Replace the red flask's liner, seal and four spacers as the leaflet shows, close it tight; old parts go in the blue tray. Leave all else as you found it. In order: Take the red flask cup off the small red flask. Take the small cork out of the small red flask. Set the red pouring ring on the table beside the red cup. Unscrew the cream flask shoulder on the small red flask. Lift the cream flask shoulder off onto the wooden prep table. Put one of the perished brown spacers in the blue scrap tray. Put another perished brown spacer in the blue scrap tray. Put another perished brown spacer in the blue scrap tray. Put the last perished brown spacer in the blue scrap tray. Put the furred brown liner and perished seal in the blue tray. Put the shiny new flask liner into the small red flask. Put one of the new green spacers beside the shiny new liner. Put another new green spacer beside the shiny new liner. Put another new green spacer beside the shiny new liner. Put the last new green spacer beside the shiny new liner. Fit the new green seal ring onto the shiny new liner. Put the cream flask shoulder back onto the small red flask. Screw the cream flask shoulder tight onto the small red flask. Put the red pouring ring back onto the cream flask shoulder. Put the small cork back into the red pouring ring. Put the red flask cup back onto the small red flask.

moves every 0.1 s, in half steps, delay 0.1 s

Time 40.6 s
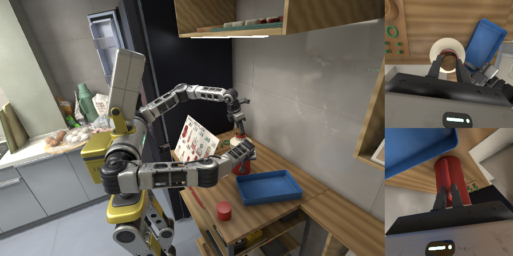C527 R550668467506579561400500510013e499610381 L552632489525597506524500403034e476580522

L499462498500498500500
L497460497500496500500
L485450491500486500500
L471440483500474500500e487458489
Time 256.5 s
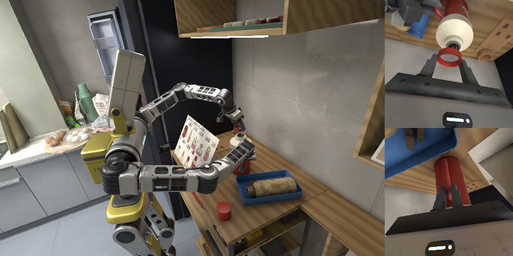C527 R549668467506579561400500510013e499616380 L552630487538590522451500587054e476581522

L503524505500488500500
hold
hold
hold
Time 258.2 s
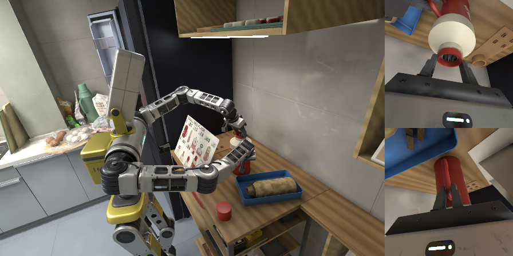C527 R549668467506579561400500510013e499616380 L553640489538589525443501582054e478584521

hold
hold
L500518500
L500508500
L500500500
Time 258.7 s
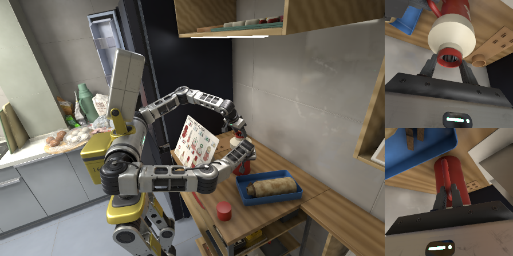C527 R549668467506579561400500510013e499616380 L553640489537589525444500583054e478584521

L500494500
hold
hold
L500494500500500500520
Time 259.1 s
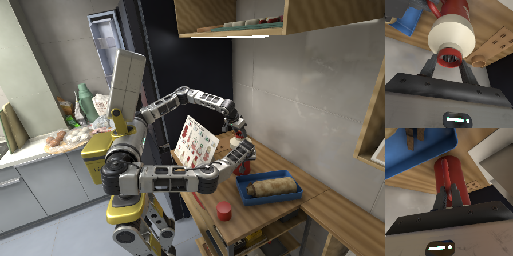C527 R549668467506579561400500510013e499616380 L553640489536590525444500583054e478584521

hold
hold
hold
hold
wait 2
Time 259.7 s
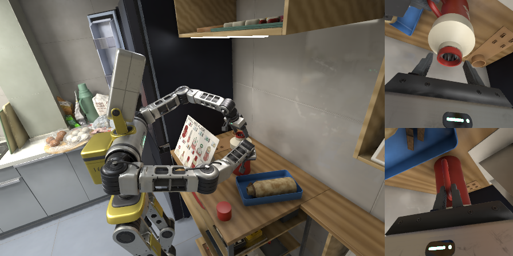C527 R549668467506579561400500510013e499616380 L553640489536590525444500583074e478584521

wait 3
L496482499
L491462496500500500482
L485446491496496501500
L476438486490490503500
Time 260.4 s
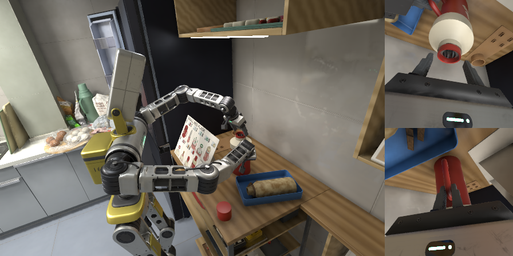C527 R549668467506579561400500510013e499616380 L551634488536590525444500583056e476581522

L454438473485480506500
L431450458482472509500
L418476447480468510500
L414502440480468510500
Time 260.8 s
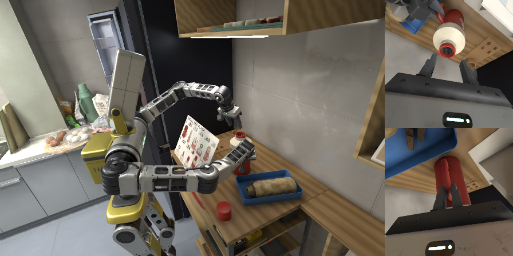C527 R549668467506579561400500510013e499616380 L540622481528594519431507572056e474576523

L416526440482470511500e497498503
L418546441484472510500e502504499
L424560441486476510500
L430570446489478511500
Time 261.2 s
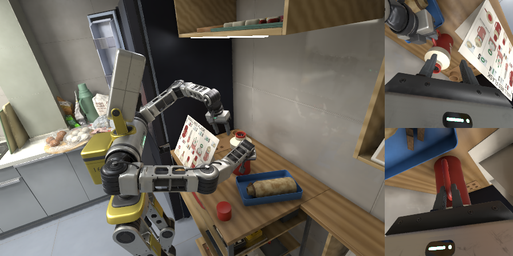C527 R549668467506579561400500510013e499616380 L521629468518598512416509554056e474577523

L435576451490478511500
L440580454490480509500
L446584459490482509500
L450588461492482508500
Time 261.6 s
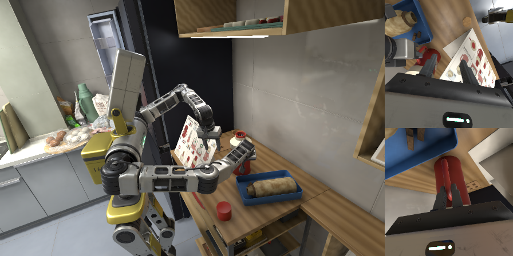C527 R549668467506579561400500510013e499616380 L507646458510599507408507539056e478584521

L454592467494482508500
L459594472494484508500e517544485
L465594478493484506500e514546484
L471590483493486506500
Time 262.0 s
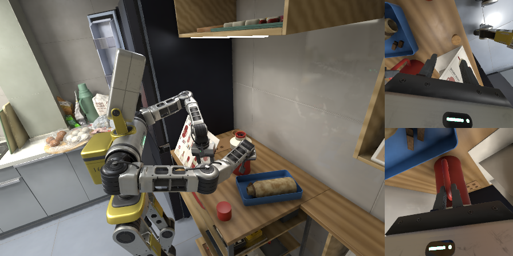C527 R549668467506579561400500510013e499616380 L498666451503600503403502526056e482594517

L480572489495490505500
L490548494497494503500
L495524497
hold
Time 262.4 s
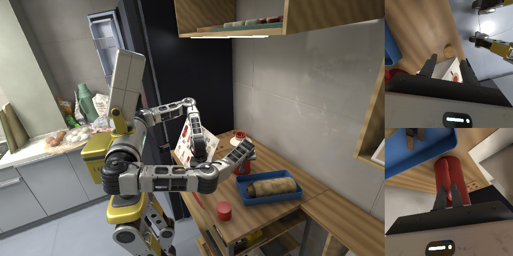C527 R549668467506579561400500510013e499616380 L494681449500600500402500519056e483601516

hold
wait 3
L502498501
hold
hold
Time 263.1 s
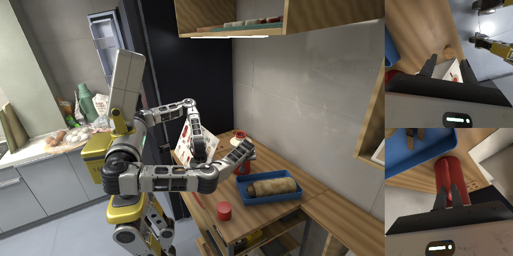C527 R549668467506579561400500510013e499616380 L494680449500600500402500519056e483601516

hold
L499520498
L501540496
L499548498
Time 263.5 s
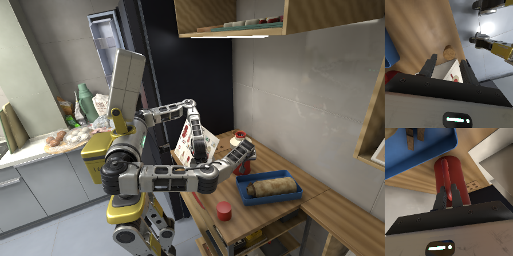C527 R549668467506579561400500510013e499616380 L494685448500600500402500519056e483604515

L500546500
L500538500
L499526498
L500514500
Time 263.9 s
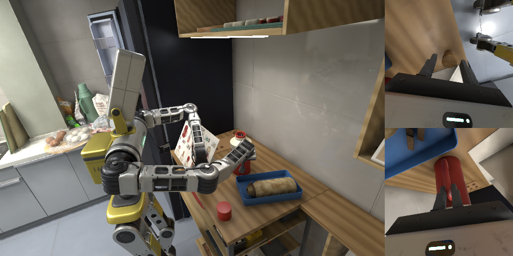C527 R549668467506579561400500510013e499616380 L494693448500600500402500519056e483609513

hold
hold
L498498501500500500460
L498498501500500500460
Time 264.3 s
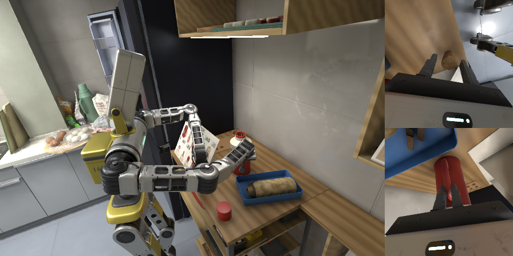C527 R549668467506579561400500510013e499616380 L494693448500600500402500519051e483609513

L500500500500500500460
L500500500500500500490
L499500498500500500490
L500500500500500500490
hold
L500500500
hold
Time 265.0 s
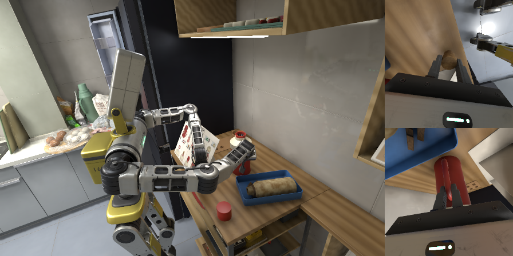C527 R549668467506579561400500510013e499616380 L494693448500600500402500519034e483609513

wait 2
L500482500
L500462500500498500500
L504444501500490500500
L506430500500480500500e500458508
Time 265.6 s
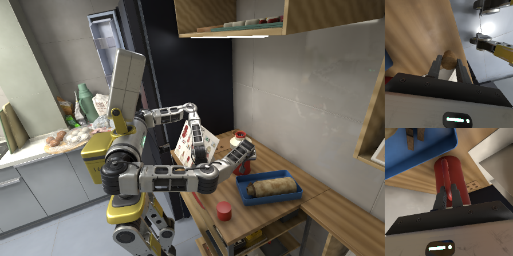C527 R549668467506579561400500510013e499616380 L494688448500600500402500518034e483605515

L515414500500470500500e497450505
L519404501501466502500e495446505
L524400506501464502500
L529400509500462500500
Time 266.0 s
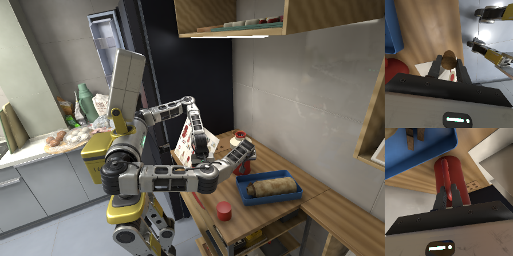C527 R549668467506579561400500510013e499616380 L498668448500600500400500495034e482593517

L534404512500458500500
L540406516500456500500
L545410521500452500500
L551416528500448500500
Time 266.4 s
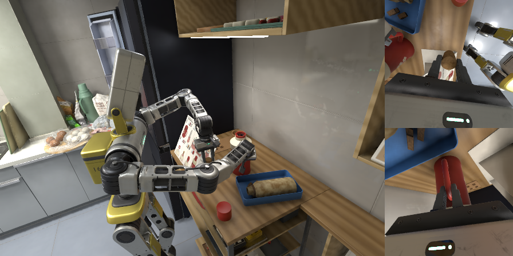C527 R549668467506579561400500510013e499616380 L506647451500600499407500463034e479584519

L557424536500442500500
L563430543502438499500
L567442550502434499500
L571454556500432500500
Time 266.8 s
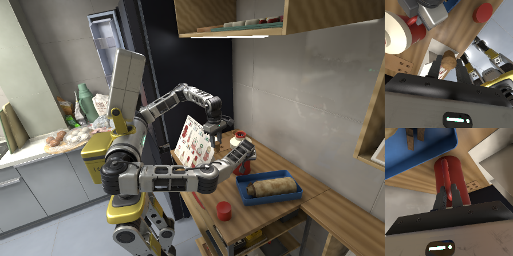C527 R549668467506579561400500510013e499616380 L519630460500600500433500425034e477578519

L575468563500430500500e497484490
L576476567502428499500
L576482569502428499500
L576490569501428498500
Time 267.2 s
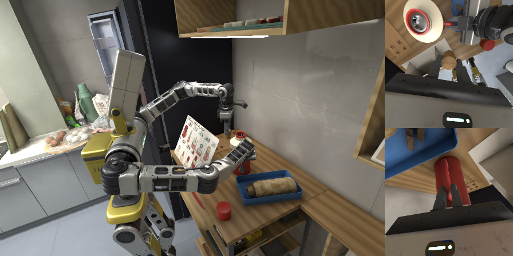C527 R549668467506579561400500510013e499616380 L535623474499600500482500402034e478576515

L573500563501430498500
L564508553500438500500
L542520534500464500500
L521530515
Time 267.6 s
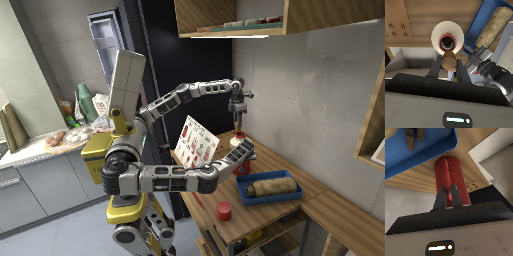C527 R549668467506579561400500510013e499616380 L550623487499600499531499405034e482579508

L507522504
L502508499502500499500
L500500500
hold
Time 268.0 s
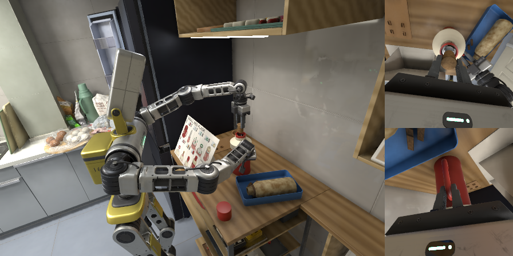C527 R549668467506579561400500510013e499616380 L551627488500600500533500406034e483581507

L500502500
L500514500
L500528500
L501536502
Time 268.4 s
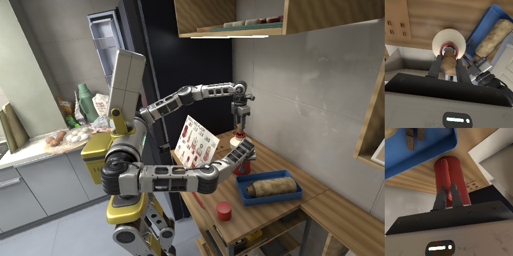C527 R549668467506579561400500510013e499616380 L551630488500600500533500405034e483582508

L500538500
L499532498
L500522500
L500514500
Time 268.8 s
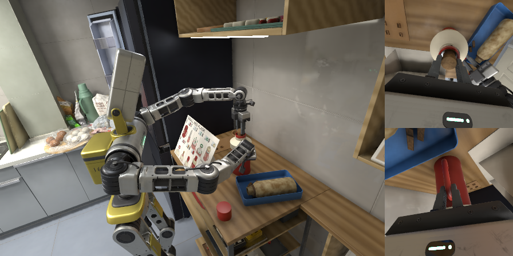C527 R549668467506579561400500510013e499616380 L551636488500600500532500405034e483585510

hold
hold
L500508500
L500514500
L501520502
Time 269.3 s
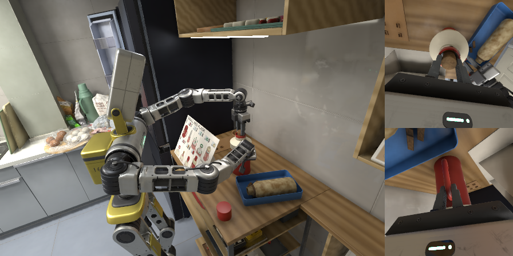C527 R549668467506579561400500510013e499616380 L551637488500600500533500405034e483585510

L501526502
hold
hold
hold
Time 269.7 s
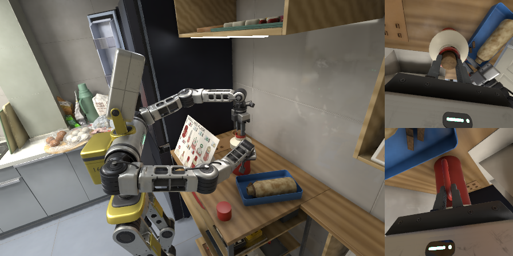C527 R549668467506579561400500510013e499616380 L551637488501600500533500405034e483585511

L501516502
L501506502
L500500500
L500494500
hold
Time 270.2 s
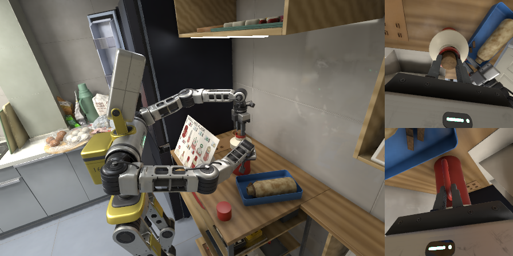C527 R549668467506579561400500510013e499616380 L552637488500600500533500405034e483585510

hold
L500492500500500500520
hold
hold
L498502501
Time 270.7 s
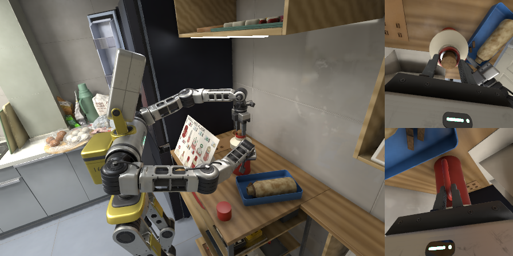C527 R549668467506579561401500510013e499616380 L552636488500600500533500405054e483585510

hold
hold
L500500500
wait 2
L500482500
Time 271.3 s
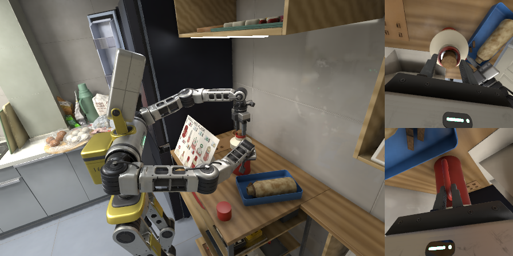C527 R549668467506579561401500510013e499616380 L552636488500600500533500405054e483585510

L500462500499500498500
L497448497499504496500
L495440495500506494536
L479434485500512485500
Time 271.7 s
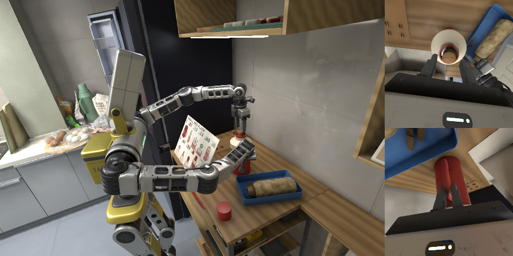C527 R549668467506579561401500510013e499616380 L551628488502600500531499405057e482580510

L464434474499518480500
L449448470498518478500
L439468465500518477500e450468561
L431486458500518477500
